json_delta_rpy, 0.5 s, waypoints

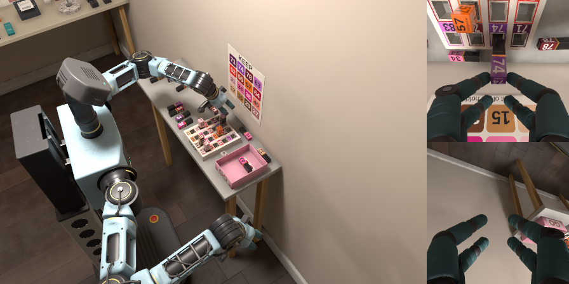R 374 -433 186, 41 22 -88, -48 88 0, 27, tips 19 -22 131, 19 21 131, -19 21 131, -19 -21 131. L 576 124 128, 49 8 -87, -14 99 1, 18, tips 19 18 131, 19 -16 131, -19 -15 131, -19 17 131. Base. Camera 123 -836 1228, 23 58 -78, 91 -42 -4

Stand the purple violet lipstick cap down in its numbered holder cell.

{"right": {"thumb": {"thumb_x": 0.0, "thumb_y": 0.0, "thumb_z": -0.4}, "index": {"index_x": 0.0, "index_y": -0.1, "index_z": 0.1}, "middle": {"middle_x": 0.0, "middle_y": -0.1, "middle_z": 0.1}, "ring": {"ring_x": 0.0, "ring_y": 0.1, "ring_z": 0.1}}, "left": {"position": {"x": -4.5, "y": -1.8, "z": -35.4}, "rotation": {"roll": 0.0, "pitch": -0.1, "yaw": 0.1}, "grip": 0.14, "thumb": {"thumb_x": 0.0, "thumb_y": -0.4, "thumb_z": -0.3}, "index": {"index_x": 0.0, "index_y": 1.6, "index_z": -0.5}, "middle": {"middle_x": 0.0, "middle_y": 0.1, "middle_z": 0.0}, "ring": {"ring_x": 0.0, "ring_y": 0.3, "ring_z": 0.1}}}
